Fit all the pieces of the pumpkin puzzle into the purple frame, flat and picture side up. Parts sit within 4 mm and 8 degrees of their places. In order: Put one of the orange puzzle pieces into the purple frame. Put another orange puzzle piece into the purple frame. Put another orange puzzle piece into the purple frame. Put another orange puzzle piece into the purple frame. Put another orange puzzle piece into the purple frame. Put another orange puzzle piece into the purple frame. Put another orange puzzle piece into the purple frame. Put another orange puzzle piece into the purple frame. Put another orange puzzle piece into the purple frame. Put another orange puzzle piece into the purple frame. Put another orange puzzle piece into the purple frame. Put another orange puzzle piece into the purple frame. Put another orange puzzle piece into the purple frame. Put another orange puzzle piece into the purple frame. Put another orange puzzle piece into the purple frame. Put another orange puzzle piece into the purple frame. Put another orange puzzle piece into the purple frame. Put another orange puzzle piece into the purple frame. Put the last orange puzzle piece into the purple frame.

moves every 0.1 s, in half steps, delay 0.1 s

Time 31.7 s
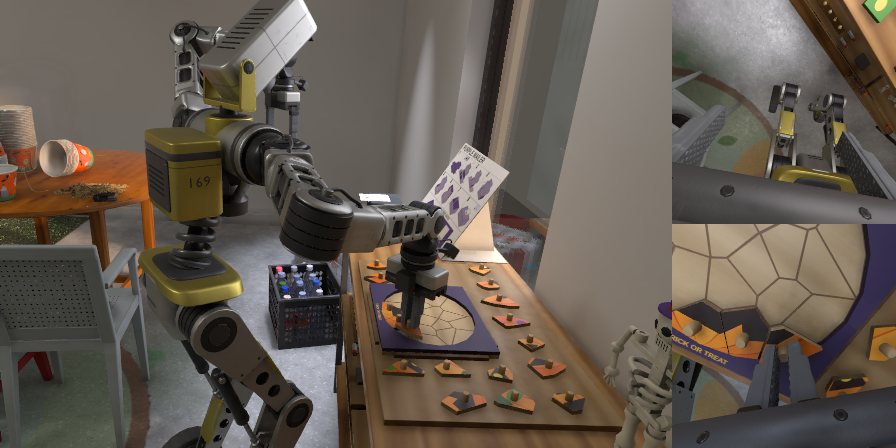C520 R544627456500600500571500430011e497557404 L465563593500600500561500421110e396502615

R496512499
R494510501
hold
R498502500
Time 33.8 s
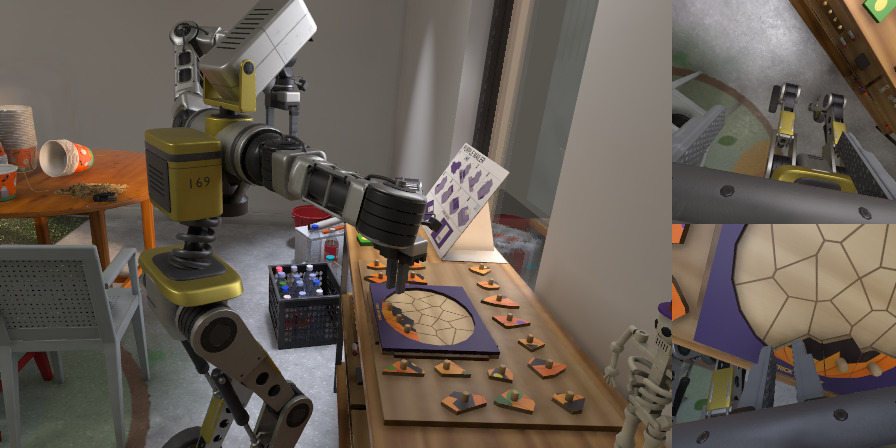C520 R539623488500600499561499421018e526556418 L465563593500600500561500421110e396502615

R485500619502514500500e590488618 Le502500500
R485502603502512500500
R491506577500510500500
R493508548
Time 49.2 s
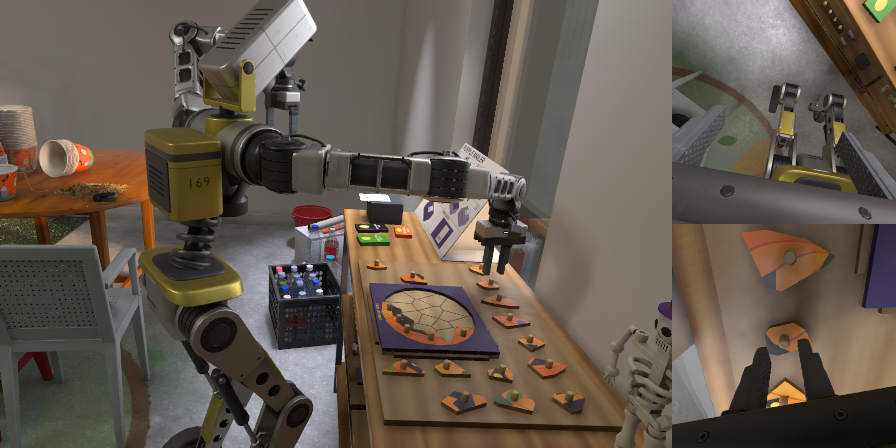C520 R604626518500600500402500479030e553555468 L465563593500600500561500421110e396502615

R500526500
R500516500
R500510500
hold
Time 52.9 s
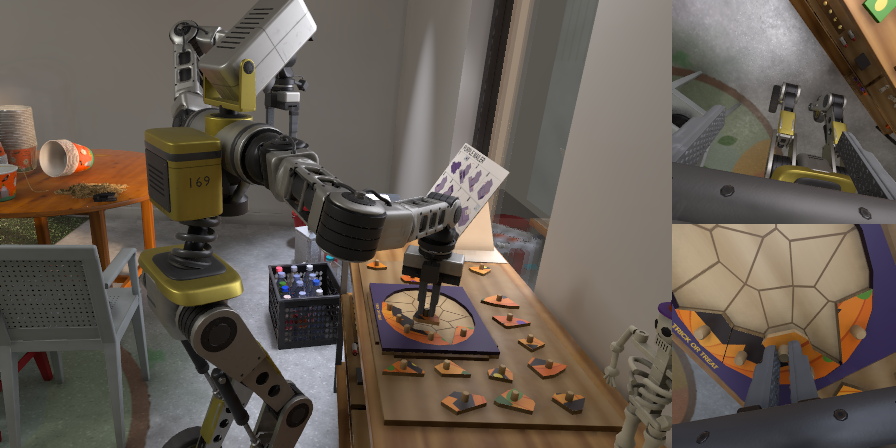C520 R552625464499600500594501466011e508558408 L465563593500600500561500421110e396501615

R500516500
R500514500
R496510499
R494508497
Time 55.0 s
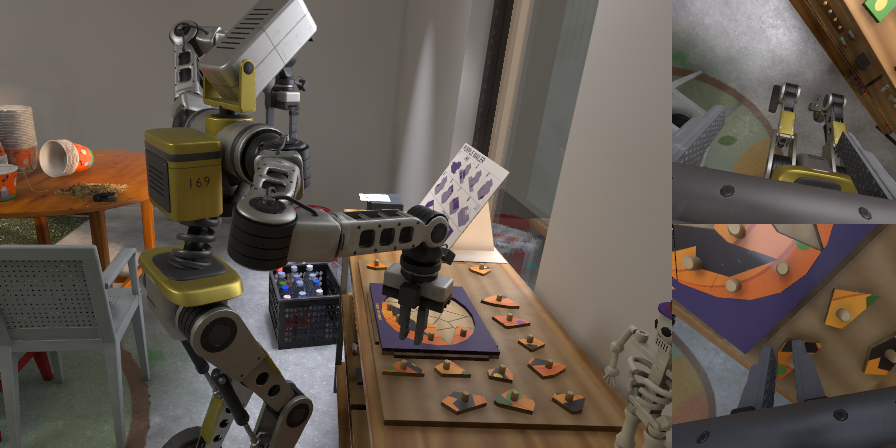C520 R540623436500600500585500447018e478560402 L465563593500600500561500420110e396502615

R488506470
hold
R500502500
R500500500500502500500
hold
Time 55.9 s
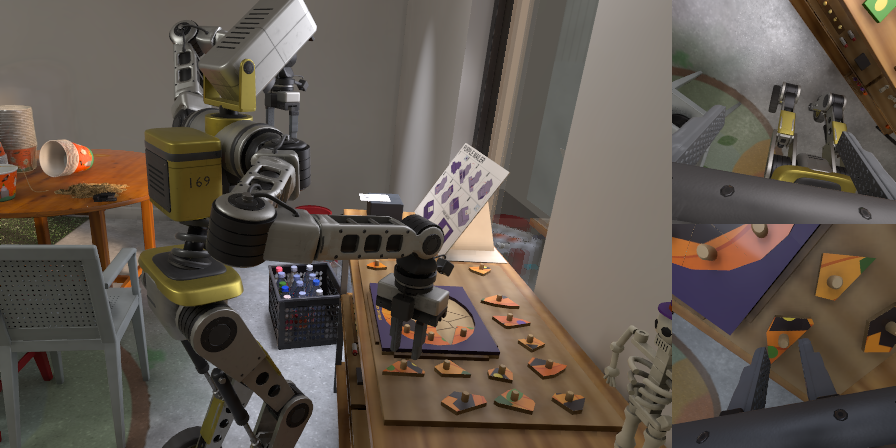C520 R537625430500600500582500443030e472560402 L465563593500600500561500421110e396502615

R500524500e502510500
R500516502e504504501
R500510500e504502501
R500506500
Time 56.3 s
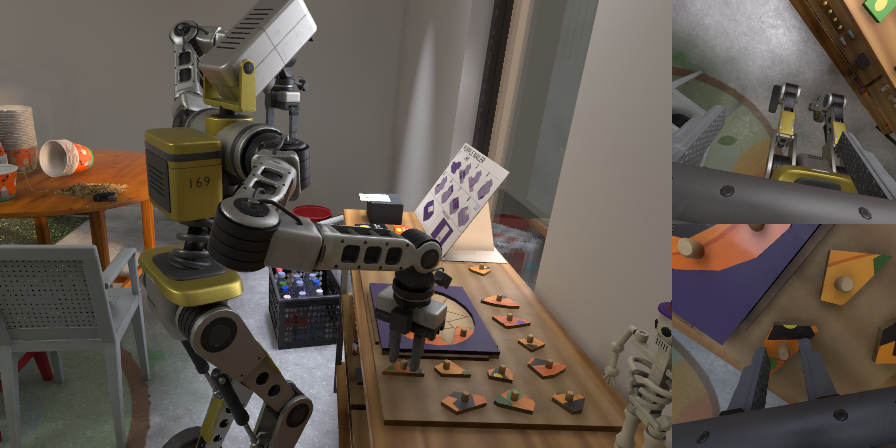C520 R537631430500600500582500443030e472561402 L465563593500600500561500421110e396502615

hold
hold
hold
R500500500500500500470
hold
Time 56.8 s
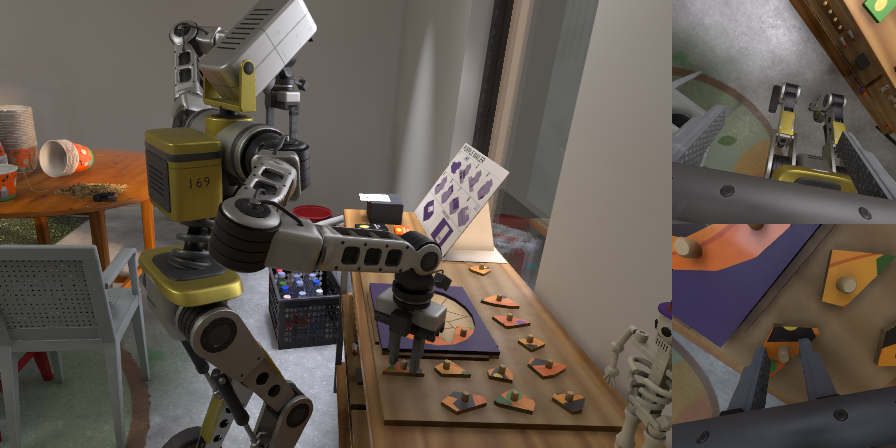C520 R537632430500600500582500443030e472561402 L465563593500600500561500421110e396502615

hold
hold
R500484500
R500458500
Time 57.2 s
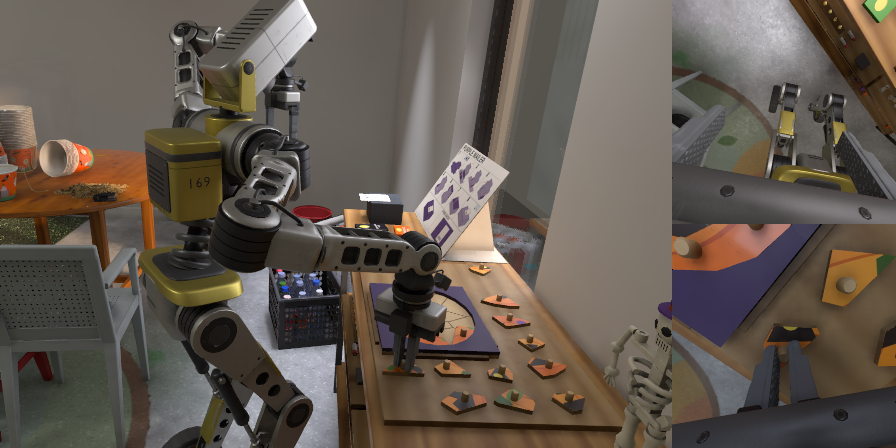C520 R537632430500600500582500443011e472561402 L465563593500600500561500421110e396502615

R505448507500492500500e504492501
R518456519500476500500e524496499
R533472535500456500500e549494497
R549488554500434500500e577496499
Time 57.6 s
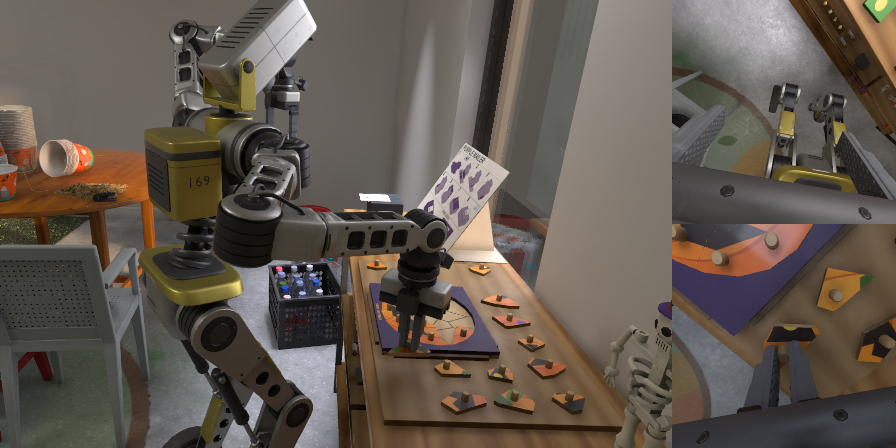C520 R539623432500600500587500450011e474559402 L465563593500600500561500420110e396501615

R558498563498420500500e592496503
R563500566500416500500e598496510
R563500568500416500500e598496518
R561500567500414500500e597494526
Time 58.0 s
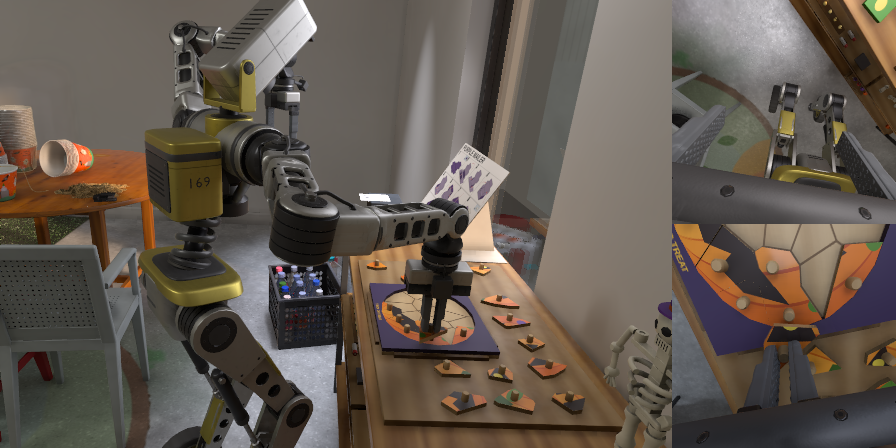C520 R552621446500600500599500510011e492558403 L465563593500600500561500421110e396502615

R552500558500424500500e579494526
R540502542500444498500
R525502526500466498500
R511502510
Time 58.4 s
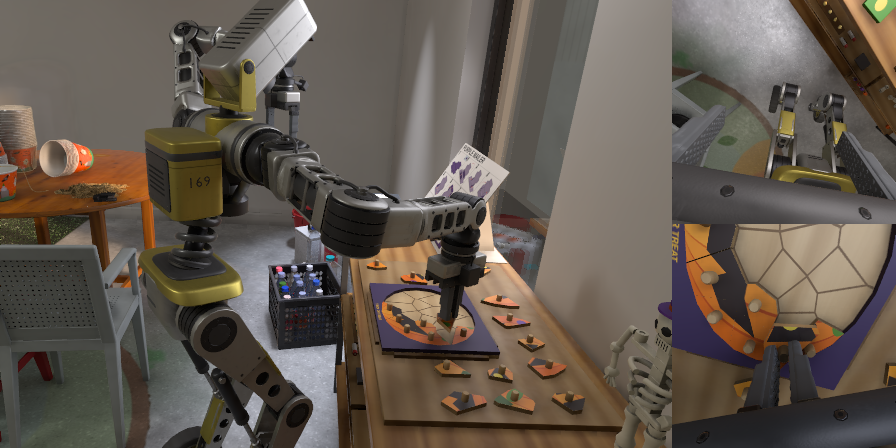C520 R563621457500600500582500557011e510557408 L465563593500600500561500421110e396502615

hold
hold
R498500500
R500508500
R500524500
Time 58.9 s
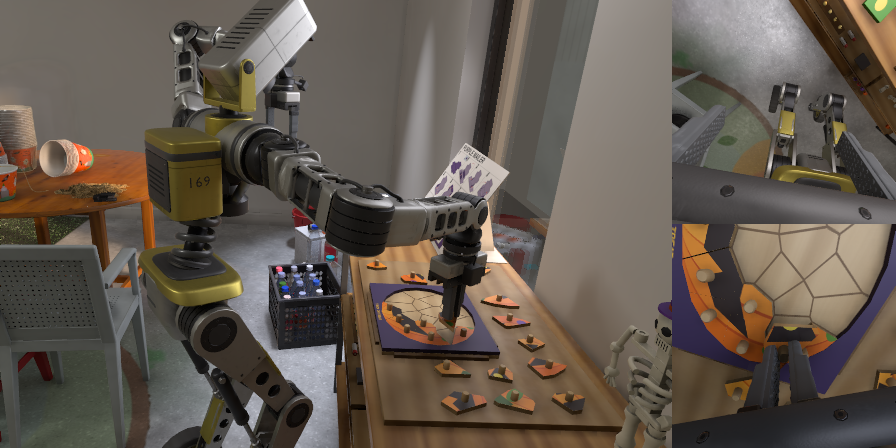C520 R563622458500600500581500559011e511557409 L465563593500600500561500421110e396502615

R500530500500498500500
R500524500
R500518500
R500514500
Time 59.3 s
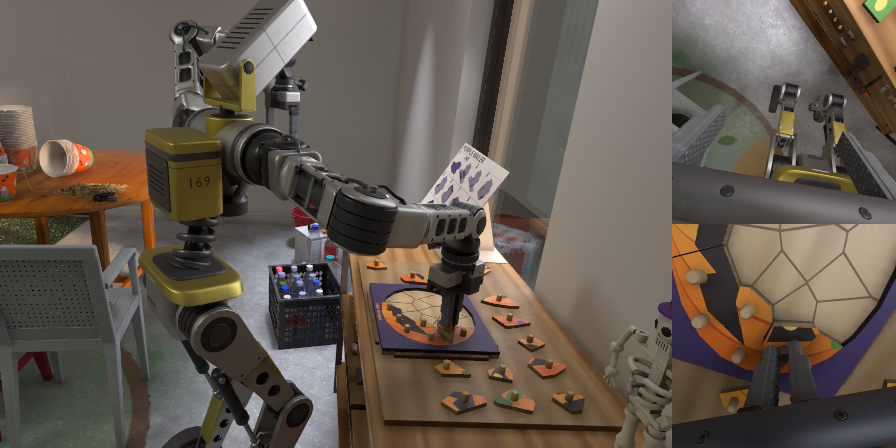C520 R563627458500600500580500560011e512557409 L465563593500600500561500421110e396502615

R500512498
R499510496
R499508496
R500504498500502500500
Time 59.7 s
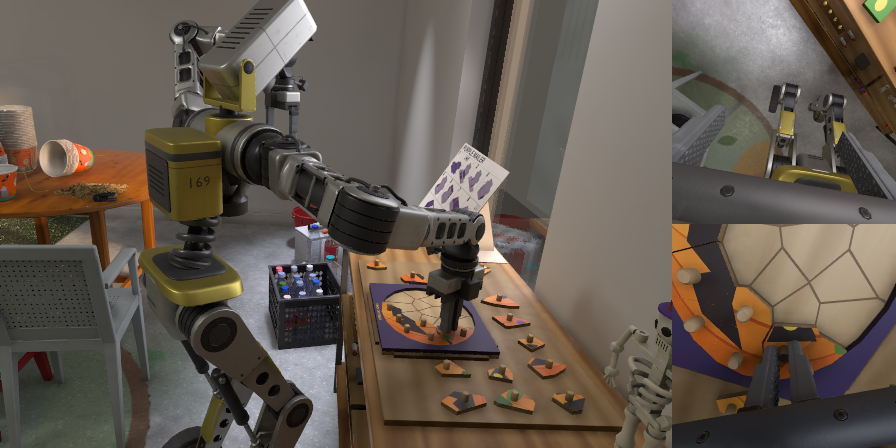C520 R563629458500600500580500560011e513556410 L465563593500600500561500421110e396502615

hold
R500500500
hold
R500500500500500500510
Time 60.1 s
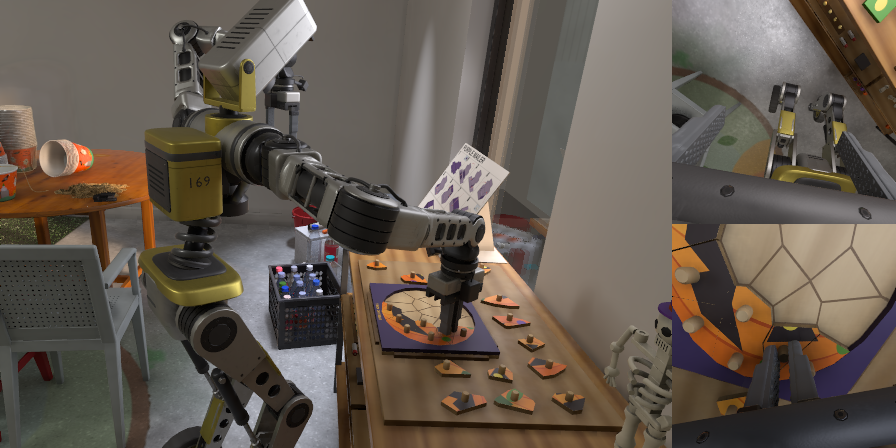C520 R563630457500600500581500559011e513556410 L465563593500600500561500421110e396502615

R500500500500500500507
hold
hold
R500486500
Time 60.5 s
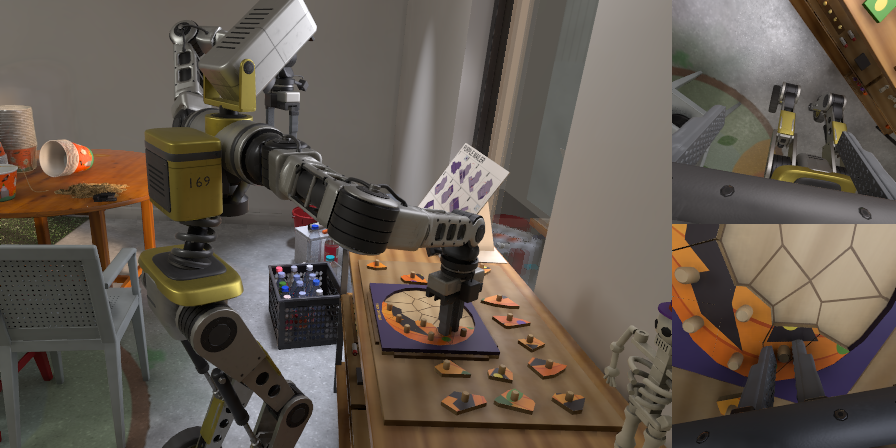C520 R563630457500600500581500559018e512556410 L465563593500600500561500421110e396502615

R500460500
R507456491500502500500
R522476477500506500500
R543494456500512500500e502508502
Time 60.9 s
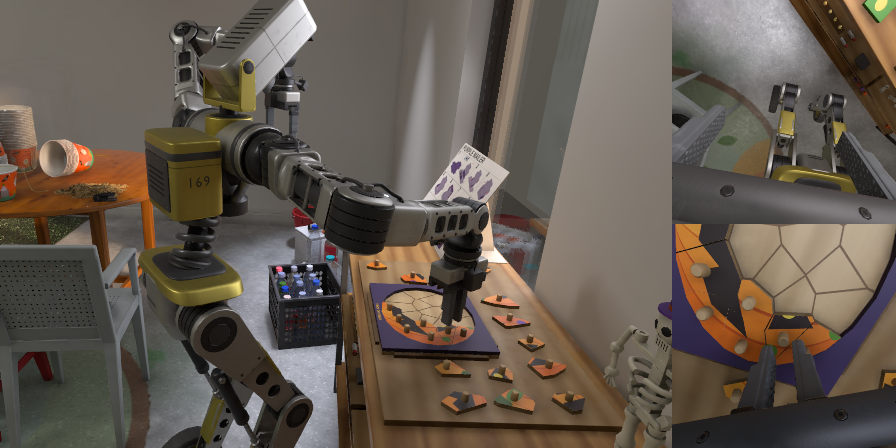C520 R564624457500600500581500559018e511556409 L465563593500600500561500421110e396502615

R562500434500516500500
R574500422500520500500
R578500418500522500500
R581500417500522500500
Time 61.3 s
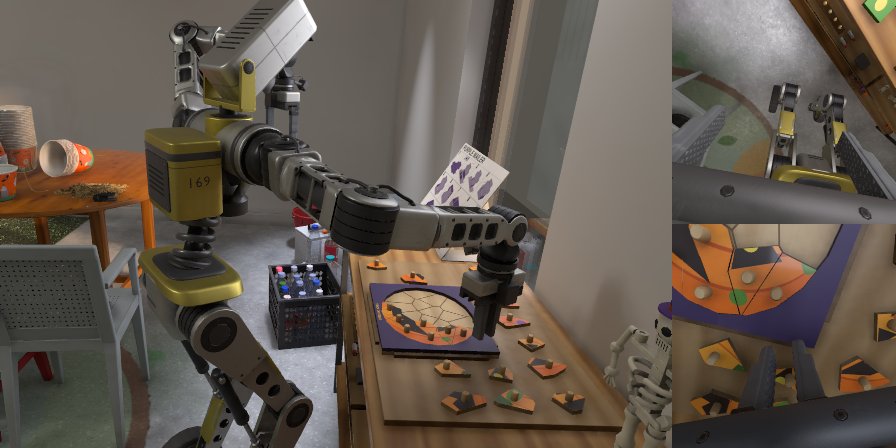C520 R578623442500600500588500547018e513557410 L465563593500600500561500421110e396502615

R579500416500520500500
R576500418498520500500
R574500422498520498500
R567502431498518498500
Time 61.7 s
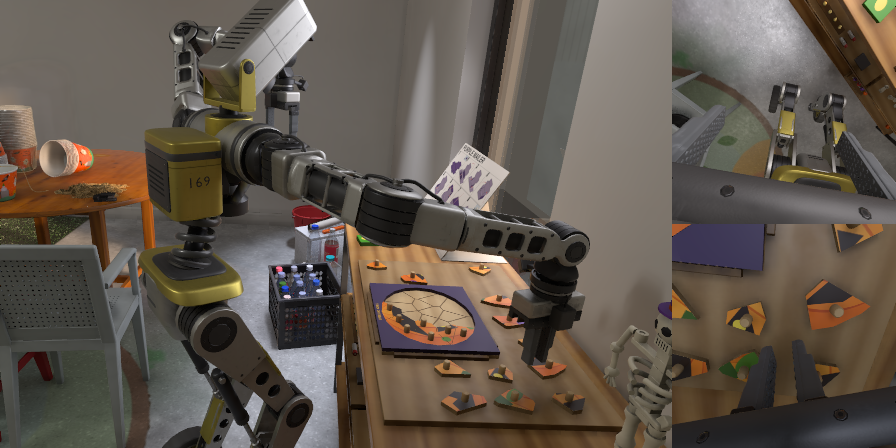C520 R592623426499600500594500535018e522556415 L465563593500600500561500421110e396502615

R552508445498514500500
R535510465498510500500
R517506482
R505502495
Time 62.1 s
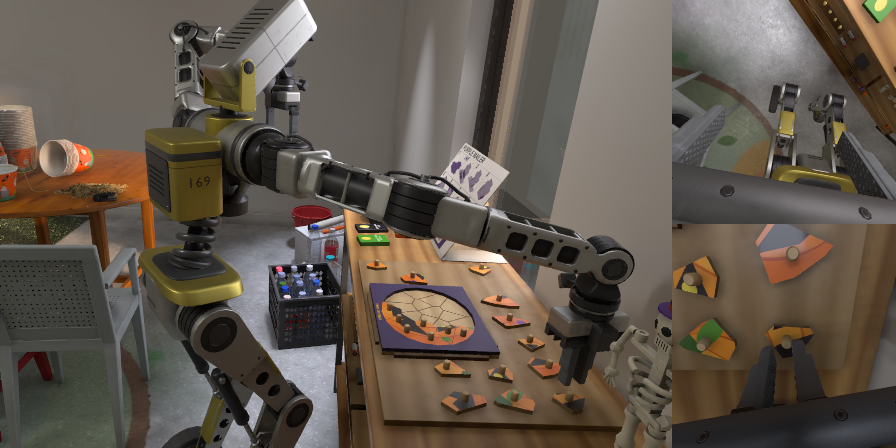C520 R604624414500600500597500524018e534556425 L465563593500600500561500421110e396502615

hold
hold
R500516500500500500512
R500532500
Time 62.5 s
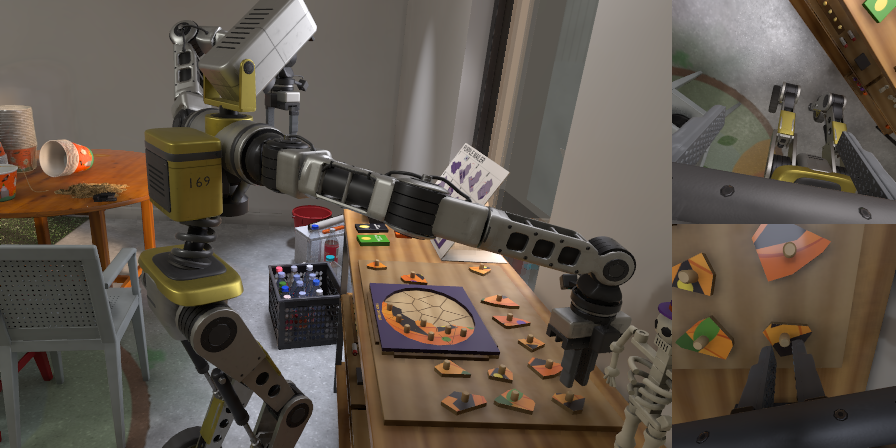C520 R604624414500600500597500524018e534556426 L465563593500600500561500421110e396502615

R502534500
R502526500
R500516502
R498510500
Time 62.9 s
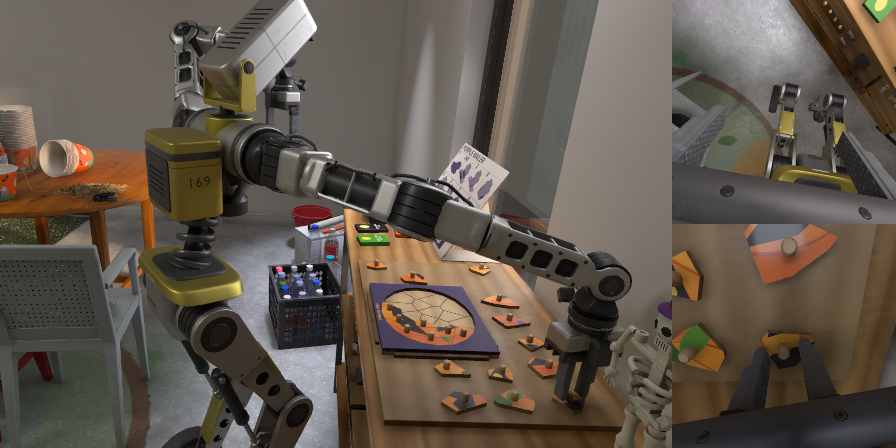C520 R604631414500600500597500524030e536558428 L465563593500600500561500421110e396502615

R500504500
hold
hold
hold
R500500500500500500470
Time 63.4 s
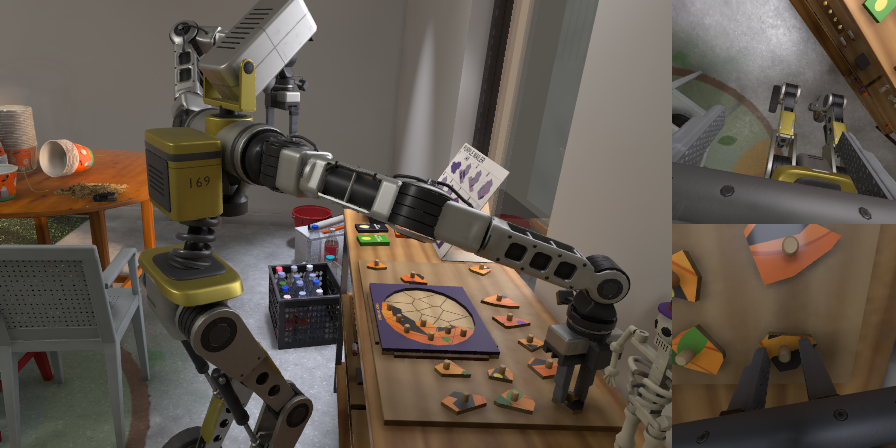C520 R604632414500600500597500524030e536558428 L465563593500600500561500421110e396502615

hold
hold
hold
R500486500
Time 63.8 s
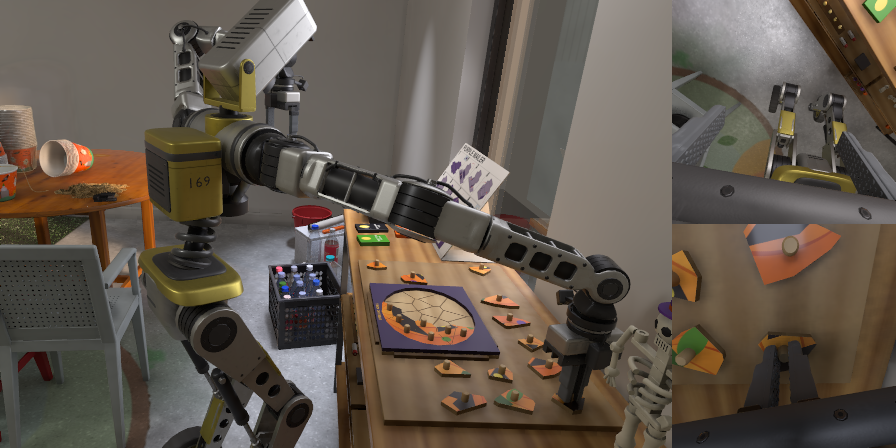C520 R604632414500600500597500524011e536558428 L465563593500600500561500421110e396502615

R500460500
R490446511500510500500
R476454527500524500500
R457470548500542500500
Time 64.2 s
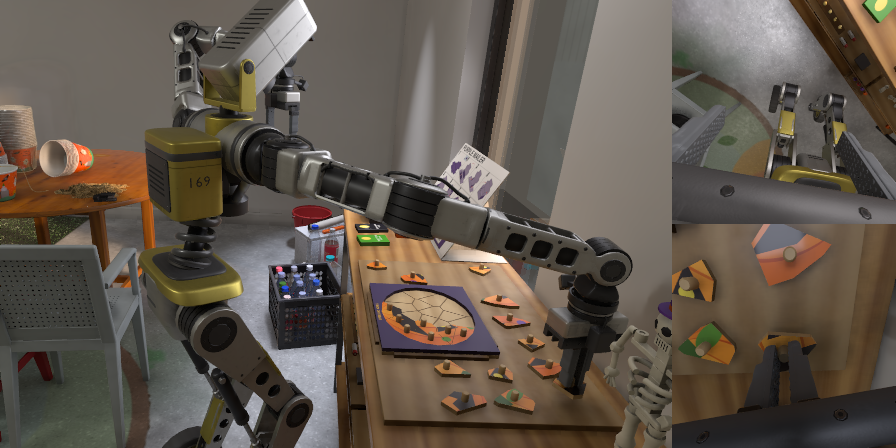C520 R603623416500600500598500519011e534556425 L465563593500600500561500421110e396502615

R440486566502558500500
R428496579502568500500e442510455 Le498500500
R423502588502576500500
R418502595502582500500
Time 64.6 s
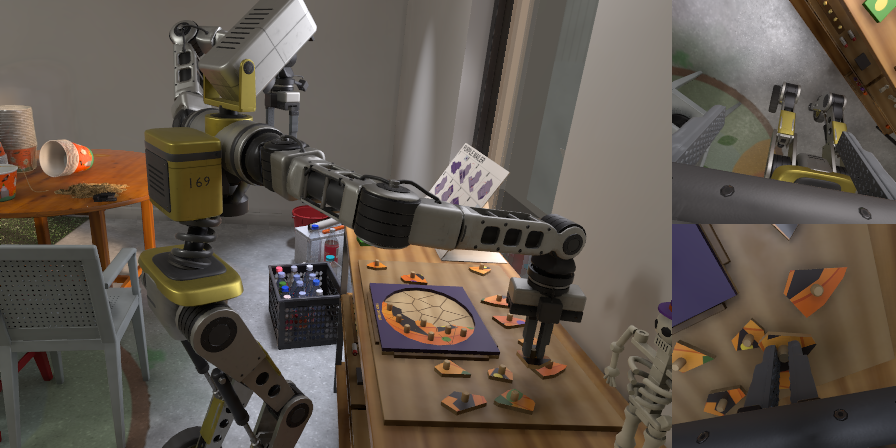C520 R590621430501600500597499475011e521556415 L465563593500600500561500420110e396502615

R413502597502584502500
R411502600502586502500e475508488
R411502600502586502500
R413502601502586502500
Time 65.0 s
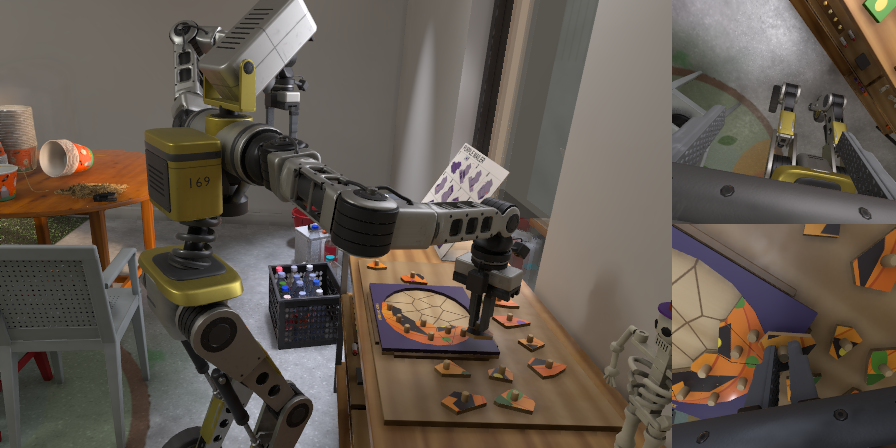C520 R572621451501600500564499424011e513558410 L465563593500600500561500421110e396502615

R413502597502586502500
R416502595502582502500
R432504577502566502500
R452506556502548502500
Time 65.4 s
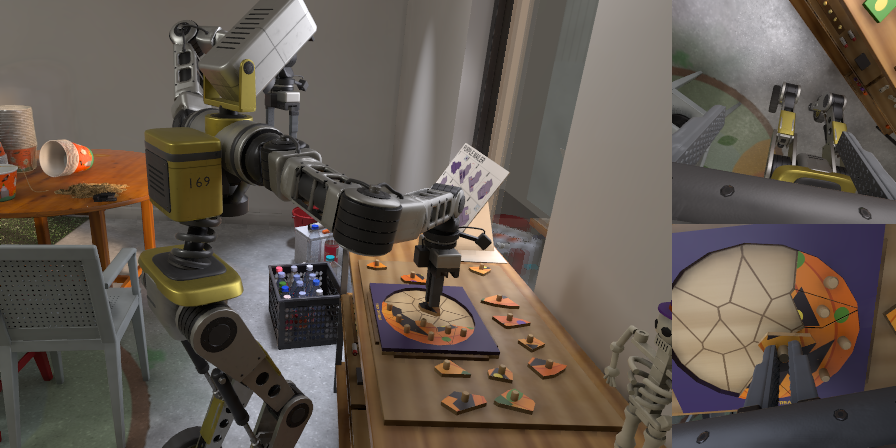C520 R554621471501600500510500400011e514557410 L465563593500600500561500421110e396502615

R471504530502526502500
R488502510500510502500
hold
hold
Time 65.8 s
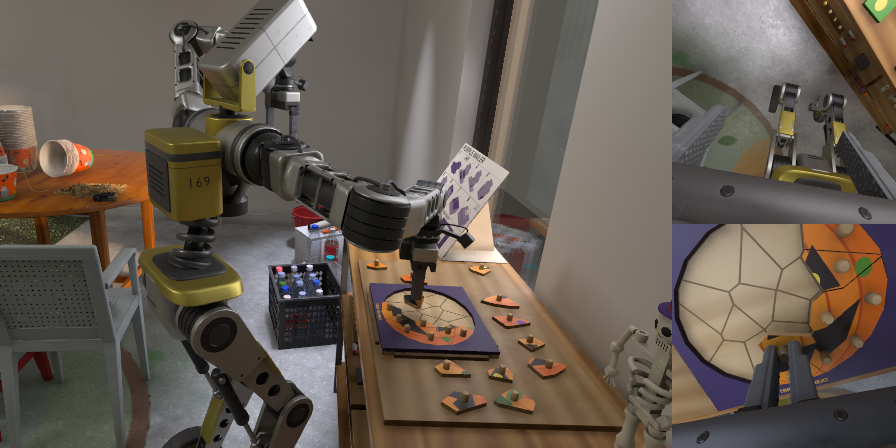C520 R549621476500600500493500400011e517556412 L465563593500600500561500420110e396502615

R500516500500502500500
R500530500
R500530500500502500500
R500522500
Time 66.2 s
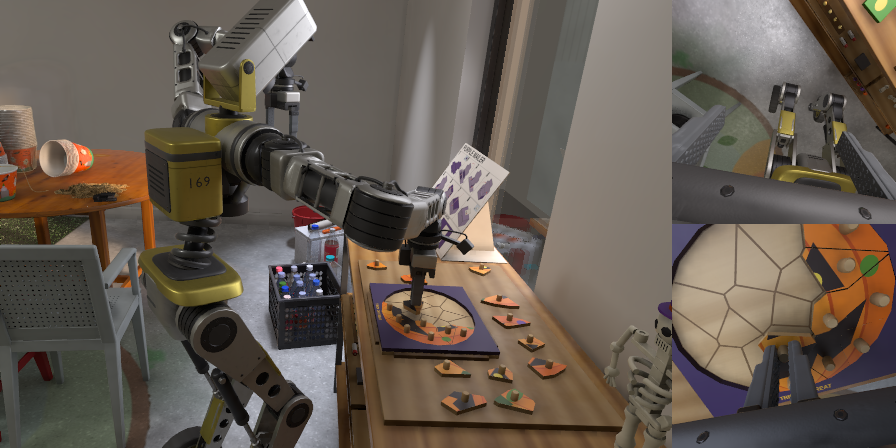C520 R549625476500600500492500400011e518556413 L465563593500600500561500421110e396502615

R500516500
R500512500
R498510498
R495510495
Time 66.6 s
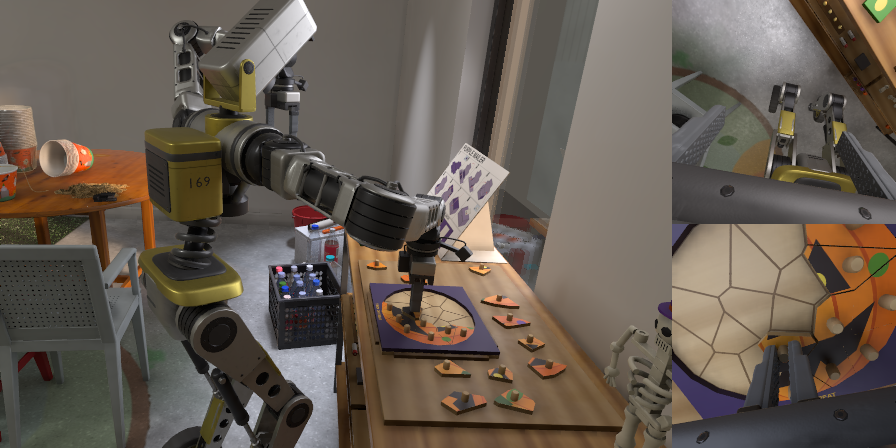C520 R549629476500600500491500400011e519556413 L465563593500600500561500421110e396502615

hold
hold
hold
R498500500500500500510
R498500500500500500507
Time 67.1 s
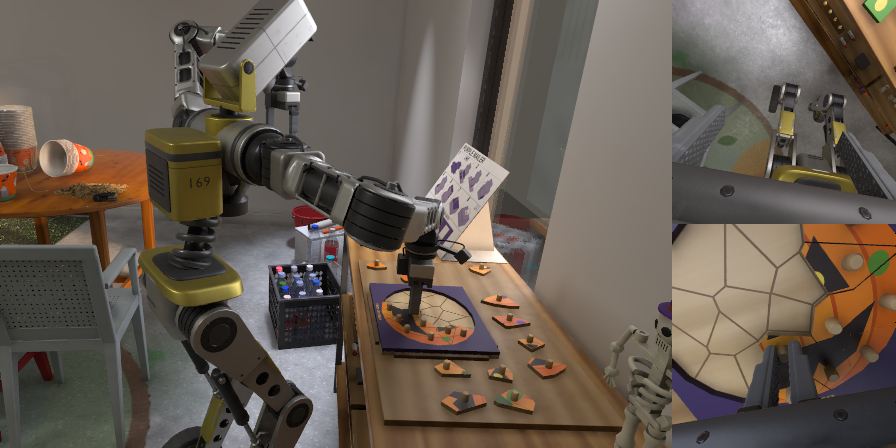C520 R549630476500600500491500400011e518556413 L465563593500600500561500421110e396502615

hold
hold
R502486500e492506497
R502462500e489508492
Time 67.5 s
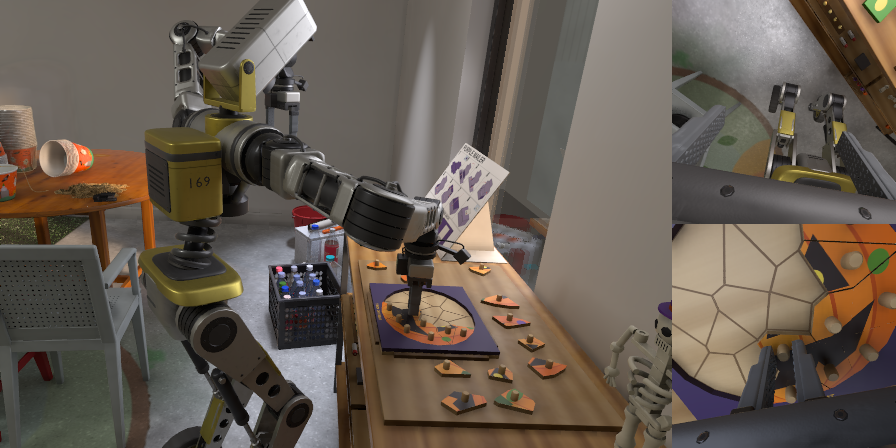C520 R548629475500600500491500400018e518556413 L465563593500600500561500421110e396502615

R511456495500492500500
R528476490500480500500
R557494480500462500500
R585500472500444500500
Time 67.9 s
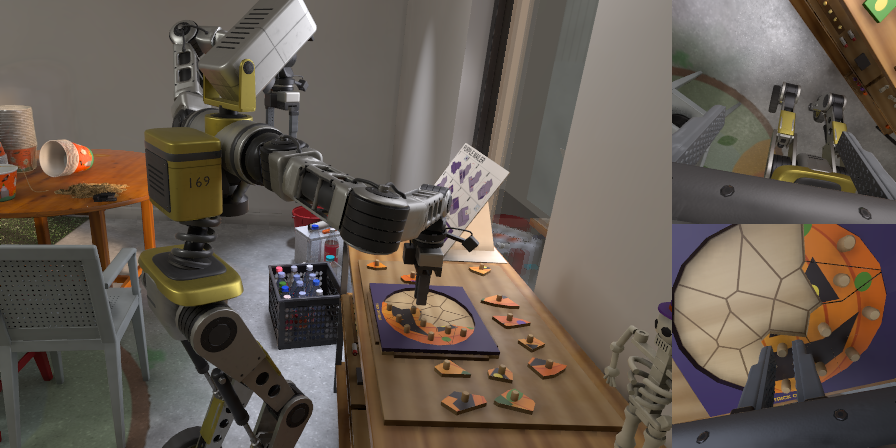C520 R553623474500600500502500400018e517557412 L465563593500600500561500421110e396501615

R600500466500432500500
R606500463500428500500
R606500463500428500500
R604500464500428498500
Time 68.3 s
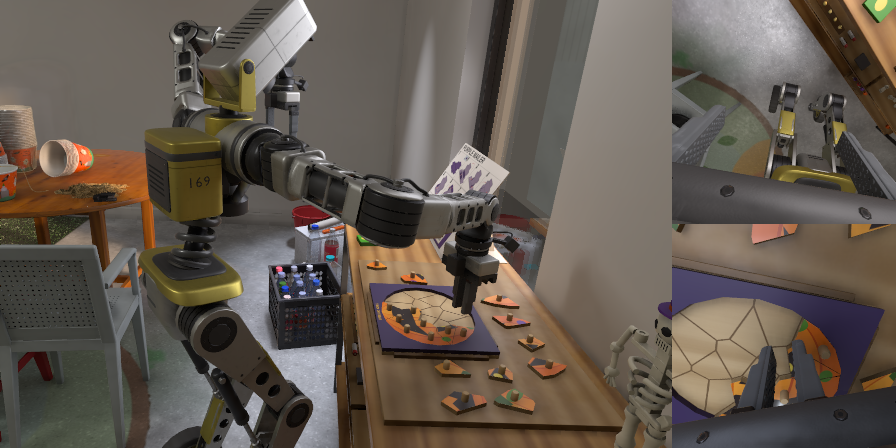C520 R574623466499600500549501413018e523556416 L465563593500600500561500421110e396501615

R604500463498426498500
R606500463498426498500
R593502469500436500500
R570506476500452498500
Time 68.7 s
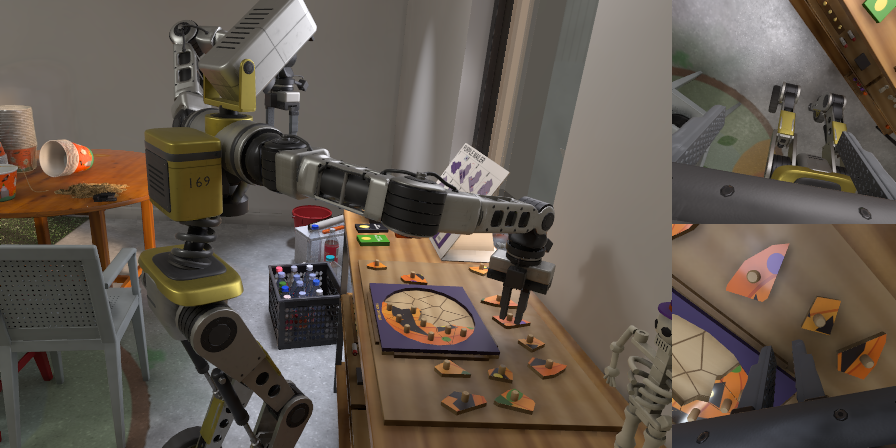C520 R596623459500600500586501449018e533555424 L465563593500600500561500421110e396501615

R542508486498470498500
R517506494498486498500
R504502499
hold
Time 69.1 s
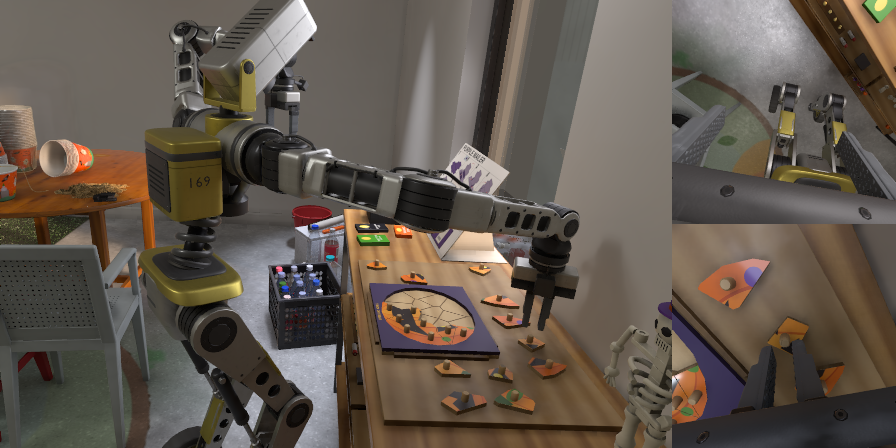C520 R604624456500600500594500466018e538555430 L465563593500600500561500421110e396501615

hold
R500518500500500500512
R500532500
R500534500e507500507
R500526500
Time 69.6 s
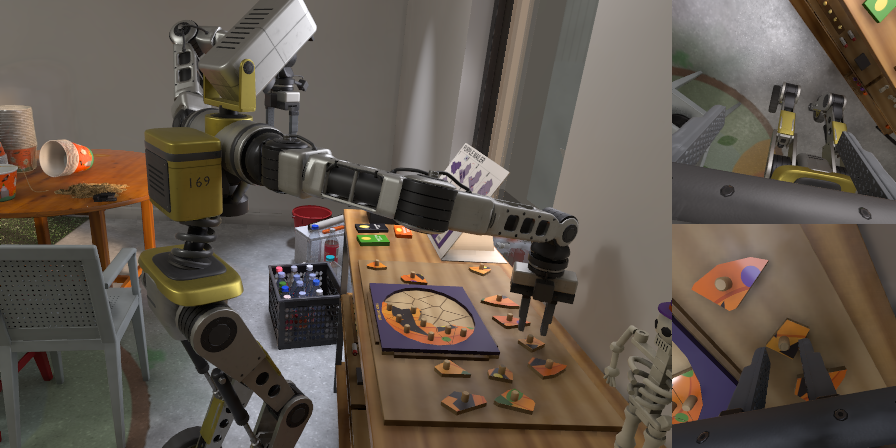C520 R604627456500600500594500466030e538556431 L465563593500600500561500421110e396501615

R500516500
R500510500
R500504500
hold
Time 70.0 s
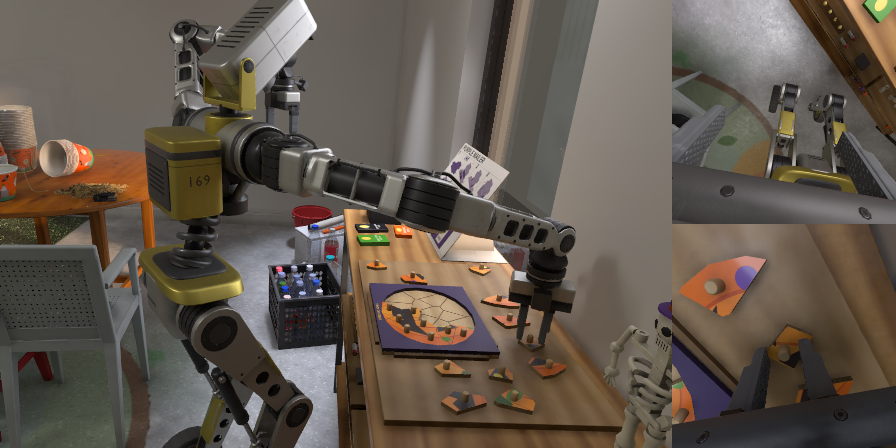C520 R604631456500600500594500466030e539556432 L465563593500600500561500421110e396501615

hold
R500500500500500500470
hold
hold
hold
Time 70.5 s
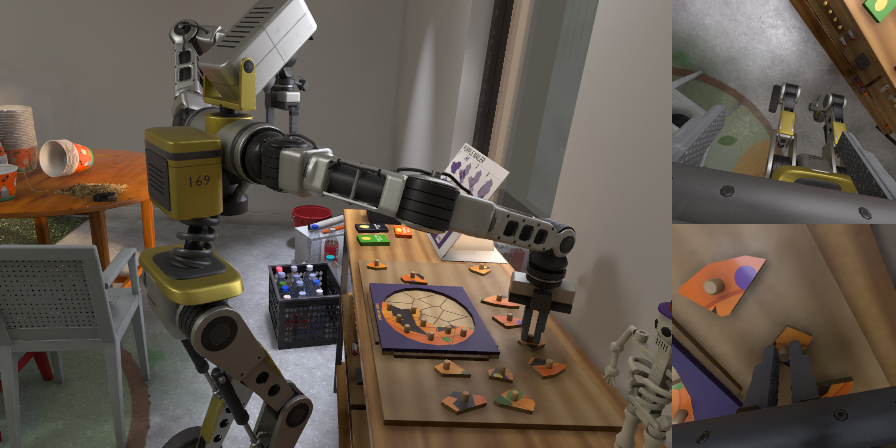C520 R604632456500600500594500466011e539556432 L465563593500600500561500421110e396501615

R500496500
R500474500
R498450502500504500500
R487448504500518500500
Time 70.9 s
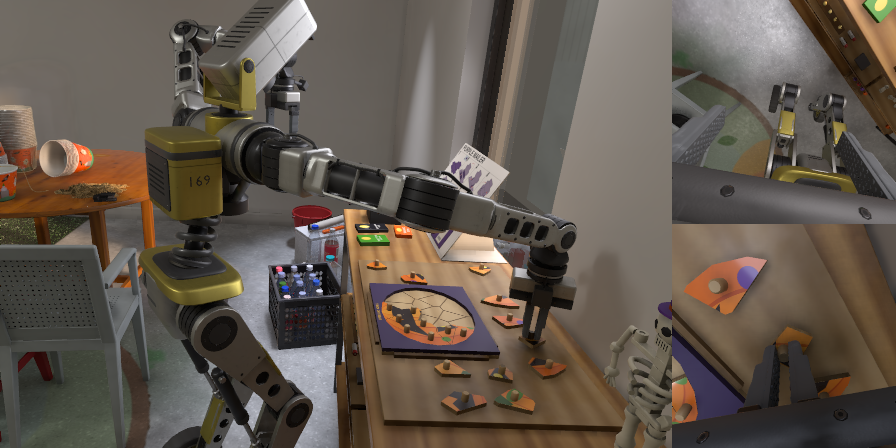C520 R604630456500600500594500466011e539556431 L465563593500600500561500421110e396501615

R475460508500538500500
R458478514500564502500
R445492520500586502500
R438500521500596500500
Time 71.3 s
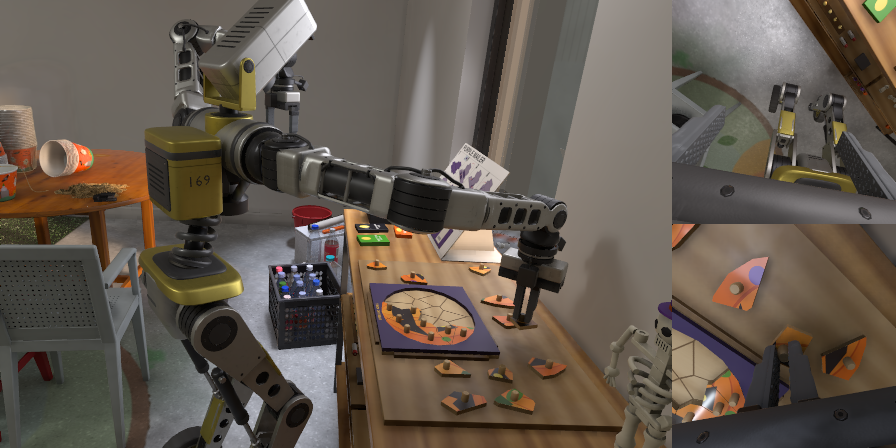C520 R597621458500600500576500435011e535554426 L465563593500600500561500421110e396501615

R436502521502598500500
R436500521502598500500
R436500521500598502500e473506476
R438500521500598502500e475508480
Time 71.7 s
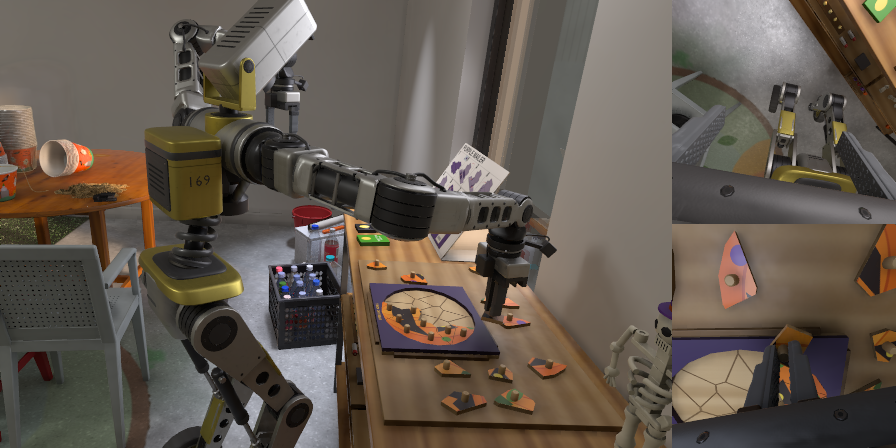C520 R585621463501600500523500403011e528555420 L465563593500600500561500421110e396501615

R438500523500598500500e474508482
R436500523502598500500e476504484
R436500521502598502500e478504487
R438500521502598502500e479504489
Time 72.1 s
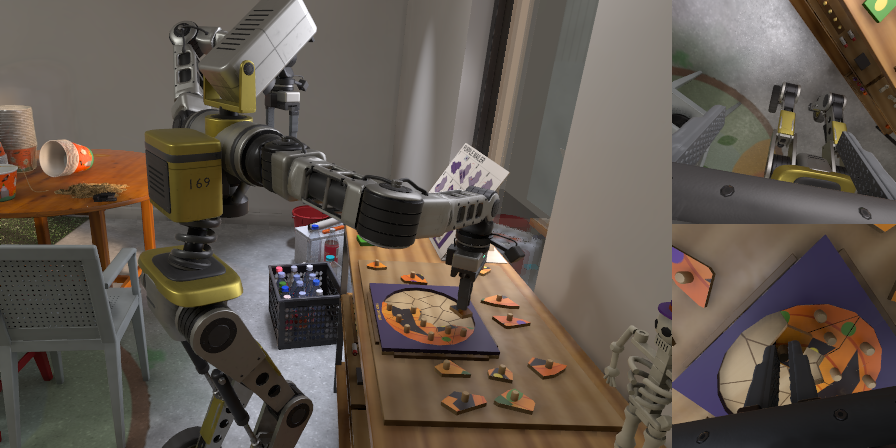C520 R570621468501600500446500416011e522556415 L465563593500600500561500421110e396502614

R440502522500596502500e481504489
R451502517500578500500e487502492
R466504511500554500500e490506497
R483504506500528502500e496504497
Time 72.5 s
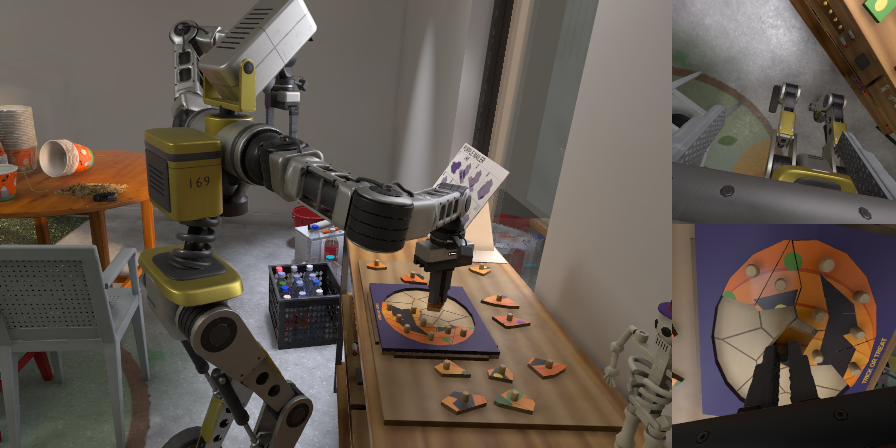C520 R558621472500600500407500463011e519557413 L465563593500600500561500420110e396501615

hold
hold
hold
R500516500
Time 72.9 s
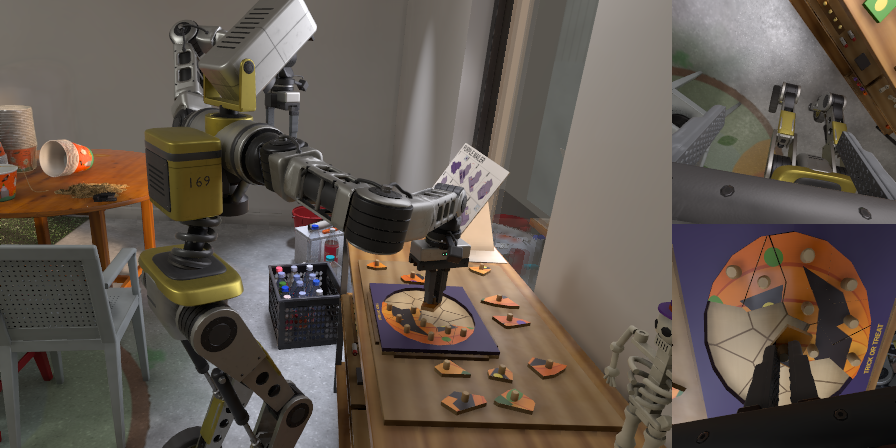C520 R557621472500600500404500471011e518557413 L465563593500600500561500421110e396501615

R500530500
R500528500
R500520500
R500516500
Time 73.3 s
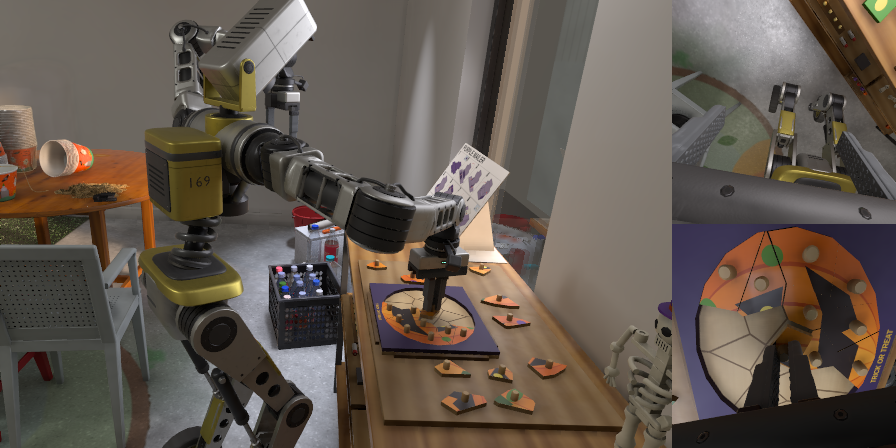C520 R557626472499600500404499470011e519557413 L465563593500600500561500421110e396501615

R500514500
R496512499
R494508499
R496504497
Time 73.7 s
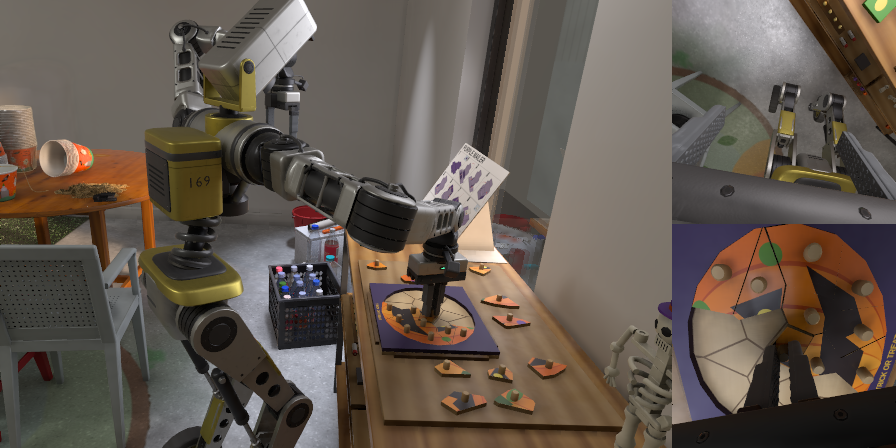C520 R557629472500600500405500470011e520557413 L465563593500600500561500421110e396501615

hold
R500502500
hold
R500500500500500500510
R500500500500500500507
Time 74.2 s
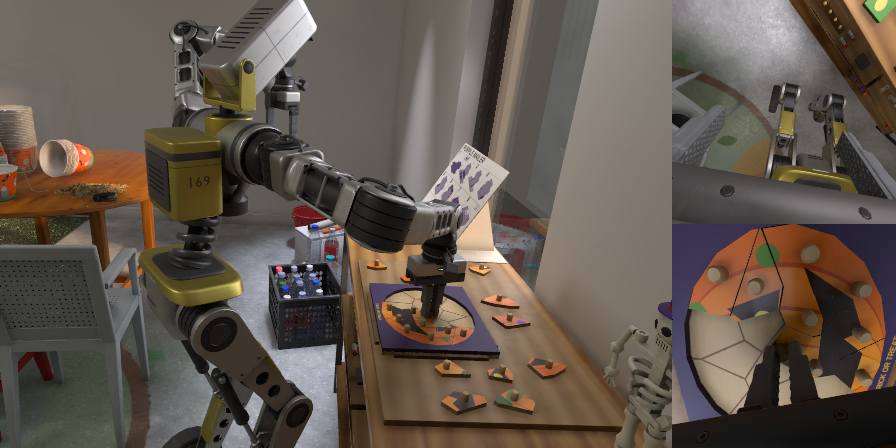C520 R556630472500600500404500470011e519557413 L465563593500600500561500421110e396501615

hold
hold
R500496500
R500474500
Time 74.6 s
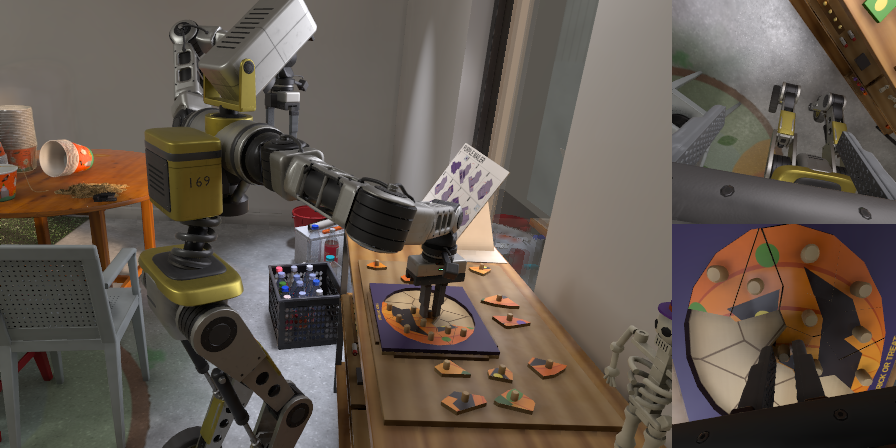C520 R556630472500600500404500470018e519557413 L465563593500600500561500421110e396501615

R502454498
R511464481
R522486459
R540500433
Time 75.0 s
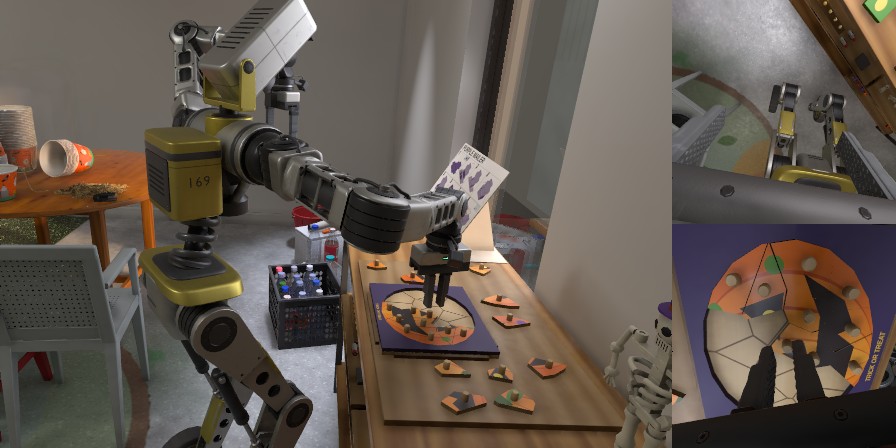C520 R558623469500600500405500470018e517557412 L465563593500600500561500421110e396501615

R553500411
R559500401e475508488
R559500399e487510494
R561500400
